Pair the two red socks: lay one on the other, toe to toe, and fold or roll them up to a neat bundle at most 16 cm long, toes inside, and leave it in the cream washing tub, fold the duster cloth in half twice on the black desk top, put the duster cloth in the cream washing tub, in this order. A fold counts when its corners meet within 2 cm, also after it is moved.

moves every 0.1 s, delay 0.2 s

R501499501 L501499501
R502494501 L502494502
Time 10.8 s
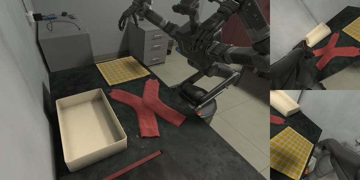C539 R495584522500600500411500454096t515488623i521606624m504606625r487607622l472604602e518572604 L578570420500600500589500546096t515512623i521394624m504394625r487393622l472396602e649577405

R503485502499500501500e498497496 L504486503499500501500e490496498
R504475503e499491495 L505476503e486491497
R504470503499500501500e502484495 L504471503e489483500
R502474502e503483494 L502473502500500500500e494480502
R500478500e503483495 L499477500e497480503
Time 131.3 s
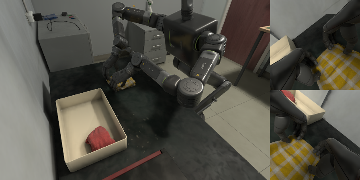C539 R468643461509598484426496433039t515520624i521574625m504574625r487575622l472577609e475567559 L480643438492598516598505518024t516469623i521432624m504429625r488432622l472430609e558601372

R501504500500500500500 Li500499500
Lt499503501
Rr500500499 Ll500501500
Rt500502500i500498500m500498500r500497500l500498500 Lt499500500i500501500m500502500
Rt500505500i500496500m500496500r500495500l500496500 Lt501486496i500508498m500505499
Ri500496500m500496500l500496500 Lt503471488i500516495m500509497
Rt500505500i500495500m500496500r500495500l500495500 Lt504463481i499521492m500512496r500502499
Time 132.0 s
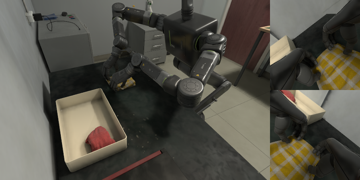C539 R468643461509598484426496433038t515520624i521573625m504573625r488573621l472576609e475567559 L480643438492598516598505518023t516470623i521433625m504431625r488435622l472434609e558601372

Rt500506500i500495500m500496500r500495500l500495500 Lt503470484i499519493m500512496r500503500l500502500
Ri500495500m500496500r500495500l500495500 Lt503475486i499520493m500511497r500503500
Rt500501500i500495500m500496500r500495500l500495500 Lt503475486m501511497r500503500l501503500
Ri500494500m500495500r500495500l500494500 Lt503474485i500522492m501512497r500504500l501503500
Ri500494499m500495500r500495500l500494500 Lt503473484i500523491m501512496r500504500l500504500
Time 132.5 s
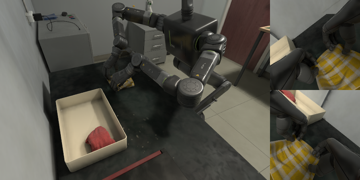C539 R468643461509598484426496432029t515523625i521567626m504567625r488566622l472569609e475567559 L480643438492598516598505518004t517456619i520437624m504436624r488437622l472436609e558601372

Ri500493499m500495500r500495500l500494500 Lt503472484i500524491m500513496r500504500
Ri500494500m500495500r500495500l500494500 Ll500502500
Ri500495500m500495500r500494500l501494500 Lt504472483i501524490r500503499l500502500
Ri500494500m500495500r500494500l501494500 Lt504471483i501525490m501514495r500503499l500502500
Ri500492499m500494499r500494500l500494500 Lt505470482l500502500
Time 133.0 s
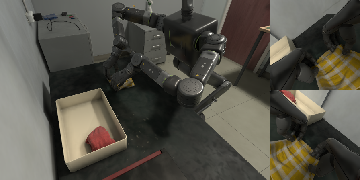C539 R468643461509598484426496432024t515522625i521561626m504562626r488558622l472559609e475567559 L480643438492598516598505518003t517455620i519438625m504438625r487442622l472440609e558601372

Ri500492499m500494499r500494499l500494500
Ri499491499m499494500r500493499l500495500 Lt505470482i504525490r500502500l500501500
Ri499492499m499494500 Li504526489m500514494r500502500l500501500
Ri499491498m500493499 Lr500502500
Ri500493498 Lt501470481m500514494r500502500l500501500
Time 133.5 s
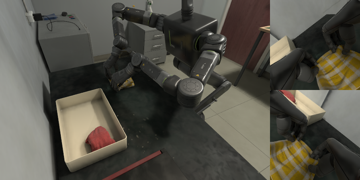C539 R468643461509598484426495432019t515521625i521554627m504556626r487550622l472550610e475567559 L480643438492598516598505518001t520455620i523438626m505439625r487444622l472443609e558601372

Rt501524494i499487495m501493496 Li498527488
Rt503540486i498480491m501489494
Rt506550476i496474486m501486492 Ll500501500
R501502502t505546477 L502502499t501469481
R501494502i497473485m501485492 L502494499
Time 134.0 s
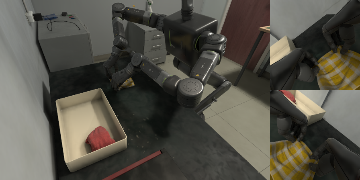C539 R468643461509598484426495432008t516528624i521550625m505553626r487548622l472549610e475567559 L480643438492598516598505518000t520455620i522438626m504440625r487446622l472444609e558601372

R501484500t505544477i496473485m502485493 L502483498
R502472495500500501500t505545477m503485493 L503471493i497528488m501514494r500501500
R503464489m503484493e503477493 L504464487500500501500l500501500e505479490
R506462479499500501500m501483491e502475483 L505462478t501469480e512477486
R507464470499500501500t505545476e500478475 L506464469500500501500t502468480i498529487r500501500
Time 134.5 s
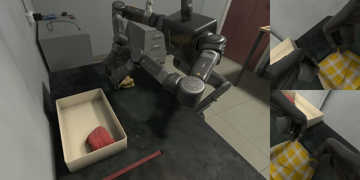C539 R469635459508598484426495433005t517532624i522551626m504552626r487548622l472549610e476564559 L480634436492598516598505518000t520454621i522438626m504441625r487447622l472445609e558598371

R507465464499500502500e500479469 L507465463499500502500m500513494
R508468462499500502500e500482465 L508468461499500502500
R509471459498500502500m501482490e502485463 L508471459500500502500l501501500
R509475457498500502500e503488460 L509475456500500502500
R509479455498500502500e505490456 L509480454500500502500m501514494
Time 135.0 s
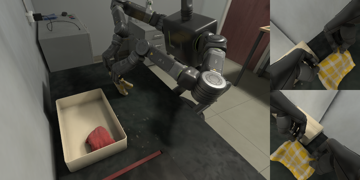C539 R472616442506598482427492433004t517532624i522552626m504551627r487547621l472549610e476552545 L483616418489598515598508518000t520454621i522438626m503442625r487448622l472446609e569587363

R509482454e506494456 L509483454500500502500
R509485455498500501500e508495458 L508485455499500503500r500501500
R508488459498500502500 L508487458t502467479m502513493
R506489468 L506489467
R504493478499500501500 L504492478500500501500i497530486
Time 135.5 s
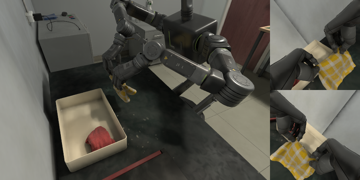C539 R477607417503598479427488433004t517533624i522552626m504552627r487547621l472549610e480546523 L488607393485598515598513517000t520454621i522438626m503443626r487448622l473447609e587583357

R502496489 L502496489l500501500
hold
hold
R501499502499500500500
hold
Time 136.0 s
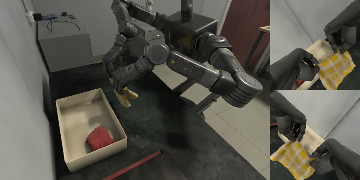C539 R478604408502598478427487433004t517533624i522552626m504552627r487547621l472549610e482546513 L489604384484597515598514517000t521454621i523438627m503443626r487449622l473447609e593583356

hold
hold
hold
R499499503
hold
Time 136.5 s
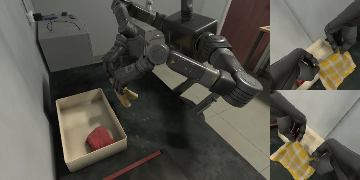C539 R478604408502598478427486433004t517533624i522552626m504552627r487547621l472549610e482547513 L489604384484597515598514517000t521454621i523438627m503443626r487449622l473448609e593583356

hold
R500498502
hold
hold
hold
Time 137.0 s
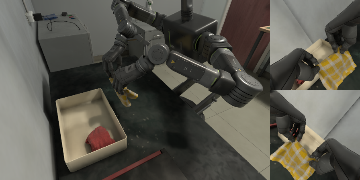C539 R478604408502598478427486433004t517533624i522552626m504552627r487547621l472549610e482547514 L489604385484597515598514517000t521454621i523438627m503443626r487449622l473448609e593583356

hold
hold
hold
hold
hold
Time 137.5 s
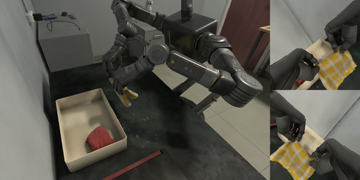C539 R478604409502598478427486433004t517533624i522552626m504552627r487547621l472549610e482547514 L489604385484597515598514517000t521454621i523438627m503443626r487449622l473448609e593583356

hold
hold
hold
R499500501 L499499500
R493505498499500501500 L492505497499500501500
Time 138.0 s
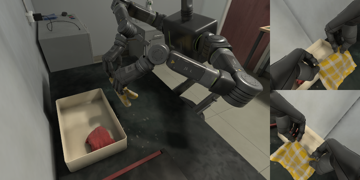C539 R478604409502598478427486433004t517533624i522552626m504552627r487547621l472549610e482547514 L489604385484597515598514517000t521454621i523438627m503443626r487449622l473448609e593583356

R484512493498500502500 L484512493499500503500
R475519489497501503500e497516489 L475518489499500504500
R469522486497500504500 L470522486499500505500
R469523486497500504500 L469524486499500505500
R470523487496500504500 L471523486499499505500e484511505
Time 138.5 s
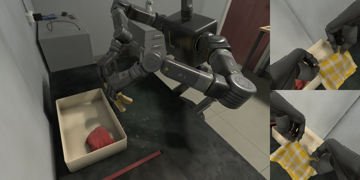C539 R469610404498597475427482434004t517533624i522552626m504552628r487547621l472549610e481551511 L481611380480597514597518517000t521453621i523438627m503443626r487449622l473448609e589585357

R473523488496500504500 L473522488499499505500e484510506
R475522489496500504500 L475522489499500505500e484512506
R476522489496500503500 L476522489499500505500e484513506
R477522490497500503500 L478522490499500505500
R480520491497500503500 L480519491499500504500
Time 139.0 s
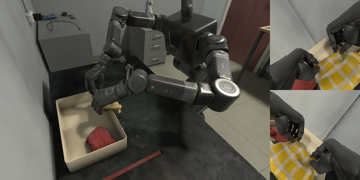C539 R454623397492595470429474435004t517533624i522552626m504552628r487547621l472549610e480563505 L465624373472595513595526517000t521453621i523438627m503443626r487449622l473448609e581592359

R483518492497501503500 L483518493499499503500
R484516493e506518486 L483516493499499503500
R483514493498500502500e507516485 L483515493499500503500
R483512493498500502500 L484512493
R485511494498500502500 L485511494500500502500
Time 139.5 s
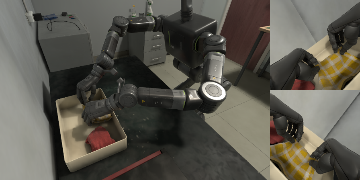C539 R443634391489593466430469436004t517534624i522553626m504552628r487547621l472549610e481574499 L454634367466593512593532517000t521453621i523437627m503443626r487449622l473448609e573598363

R491511496e505523492 L491511496
R497512500e503524497 L497512499
R501508502 L500507501
R501504502 L501502502
hold
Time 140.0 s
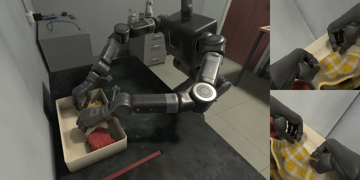C539 R438640389487592464431466436003t517534624i522553626m504552628r487547621l472549610e483584495 L449641365464592512593534516000t521453621i523437627m503443626r487449622l473448609e567601366

hold
Li496531486
hold
Rt504542477m502482489 L500501501t501469480i496530486
R497501500t502530486i497483492m501492493r499508501l498507501 L497499499t498482490i497520492m501505496r500493501l498493501
R493499498t499503498i499506499m500511498r499518502l497520502 L493497498t495510502i498500498m501490500r500484501l498485502
R492498497t497482501i500523499m501521499r500526501l500527500e506509492 L492497497t494531504i499485499m501479500r500474500l499475501
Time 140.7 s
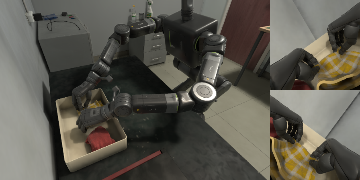C539 R437640388487592464431465437004t517534624i522553627m503553628r487548621l472550610e483585495 L449641365463592512592535516000t521453621i523437627m503443626r487449622l473447609e567601367

R492497498t497477501i498523499m500524499r500524500e505510493 L492496497t495535504i500483499m500480500r501482499l501479499
R493497499t496477500i498521498m501517498r501514499e505508493 L494496497t495533501i500484499r501490499
R494497499t496480499i499508499m500508498r501507499l501507499e506507493 L496498497t495527499i500495499r500494499l501494499
Rt496485499m500502500l501505499e505507494 L498500499t495521498m500499500
R499500501t495488500 Lt496515499
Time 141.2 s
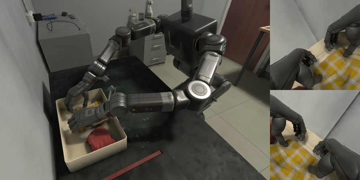C539 R433639386487592464431466437050t517515623i521580625m504579625r487578622l472578610e486588491 L444639363464592512592534517051t517486623i521420625m504420625r488423622l472420609e562601369

Rt495491500 L501501500t496510500
R500499503i500499500 L501500500t497505500
R500492503t495494500e498501502 L502492501t497503500
R500483503e496499504 L502483501t497501500
R501474503t495498501e496493504 L501474501t498498501
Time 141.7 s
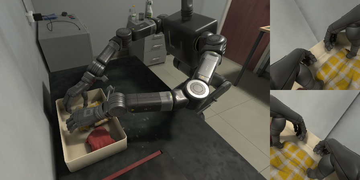C539 R433638386487593464431466437055t516510623i521580625m504580626r488580622l473582609e487589490 L444639362464592512593534517059t515495623i521420625m504420625r487420621l472418609e561600370

R502467503t497502501 L502467502t501493501
R506464505t502507501 L506464504t502491501
R511464508t504507500 L511465505t503492500
R519465514t504506500 L521465507
R526467520e486477528 L531467510t501498500e527485485
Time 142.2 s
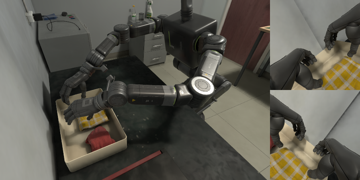C539 R434624387487592464431466437055t512510625i521579625m504580626r488580622l473582609e484583494 L445624363464592511592534516054t514489624i521420625m504420625r487420621l472418609e563595367

R531469524e487478529 L537469512
R534472525e490481528 L539471513
R533475524e492485524 L537474512
R529476522e495484520 L534475511
R523482518 L527482509
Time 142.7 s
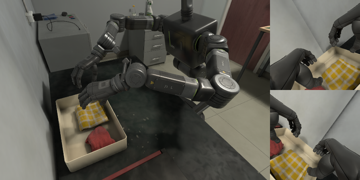C539 R448607398486592464431465437050t515514625i521579625m504580626r488580622l473582609e477572509 L463608368463592511592535517050t515486624i521420625m504420625r487420621l472418609e578587359

R517486513 L519485507
R509494507 L510493505
L503497502
hold
hold
